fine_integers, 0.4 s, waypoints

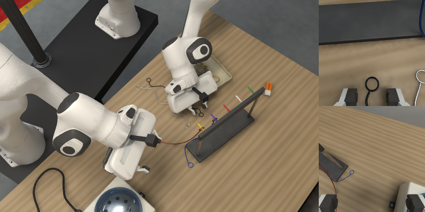R 580 -220 270, 75 13 -64, 17 -98 0, 80. L 592 94 28, 65 -33 -68, -46 -89 0, 33. Camera 782 -449 1162, -26 37 -89, 86 51 -4
57982,-21954,27018,-27730,-2440,-12927,8000,59161,9389,2763,26425,-6370,11559,3284

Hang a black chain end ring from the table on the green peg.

57982,-21971,27028,-27730,-2441,-12933,8000,60402,8693,1818,26423,-6374,11559,3284
